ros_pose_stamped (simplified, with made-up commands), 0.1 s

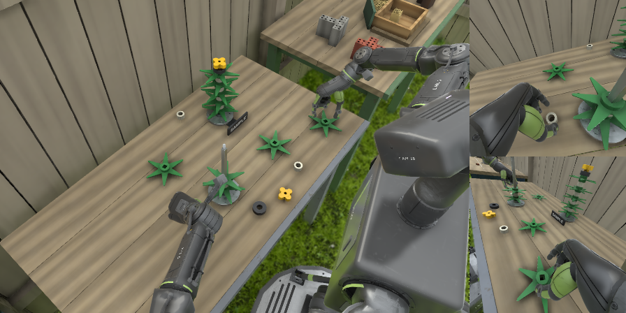R 248 -532 813, -15 39 -91, 93 38 1, 38, tips 15 10 124, 15 83 125, 6 44 74, -10 40 66, -21 39 59. L 494 -18 807, -4 -40 -92, -100 8 1, 25, tips 15 -19 124, 15 -74 125, 6 -43 74, -10 -40 66, -21 -39 60. Base. Camera 199 407 1730, 23 -56 -80, -91 -41 2
right_pose: {position: {x: 0.2481, y: -0.5322, z: 0.8133}, orientation: {x: -0.545, y: -0.811, z: -0.122, w: 0.173}}
right_gripper: {position: 0.0384}
right_thumb: {thumb_x: 0.0149, thumb_y: 0.0101, thumb_z: 0.1243}
right_index: {index_x: 0.0149, index_y: 0.0832, index_z: 0.1251}
right_middle: {middle_x: 0.0064, middle_y: 0.0436, middle_z: 0.0743}
right_ring: {ring_x: -0.0100, ring_y: 0.0400, ring_z: 0.0656}
right_little: {little_x: -0.0214, little_y: 0.0386, little_z: 0.0592}
left_pose: {position: {x: 0.4939, y: -0.0178, z: 0.8074}, orientation: {x: 0.663, y: -0.720, z: 0.135, w: 0.153}}
left_gripper: {position: 0.0245}
left_thumb: {thumb_x: 0.0151, thumb_y: -0.0192, thumb_z: 0.1241}
left_index: {index_x: 0.0149, index_y: -0.0741, index_z: 0.1253}
left_middle: {middle_x: 0.0065, middle_y: -0.0433, middle_z: 0.0738}
left_ring: {ring_x: -0.0098, ring_y: -0.0400, ring_z: 0.0663}
left_little: {little_x: -0.0215, little_y: -0.0387, little_z: 0.0597}
base: {forward: 0.0000, left: 0.0000, turn_left: 0.000}

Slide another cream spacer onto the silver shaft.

right_pose: {position: {x: 0.2466, y: -0.5343, z: 0.8070}, orientation: {x: -0.545, y: -0.812, z: -0.120, w: 0.173}}
right_thumb: {thumb_x: 0.0149, thumb_y: 0.0103, thumb_z: 0.1243}
right_index: {index_x: 0.0149, index_y: 0.0839, index_z: 0.1250}
right_middle: {middle_x: 0.0064, middle_y: 0.0438, middle_z: 0.0737}
right_ring: {ring_x: -0.0101, ring_y: 0.0400, ring_z: 0.0658}
right_little: {little_x: -0.0207, little_y: 0.0388, little_z: 0.0589}
left_pose: {position: {x: 0.4941, y: -0.0175, z: 0.8074}, orientation: {x: 0.663, y: -0.720, z: 0.135, w: 0.153}}
left_gripper: {position: 0.0246}
left_thumb: {thumb_x: 0.0147, thumb_y: -0.0193, thumb_z: 0.1241}
left_index: {index_x: 0.0156, index_y: -0.0742, index_z: 0.1254}
left_middle: {middle_x: 0.0065, middle_y: -0.0433, middle_z: 0.0739}
left_ring: {ring_x: -0.0099, ring_y: -0.0401, ring_z: 0.0660}
left_little: {little_x: -0.0212, little_y: -0.0386, little_z: 0.0598}
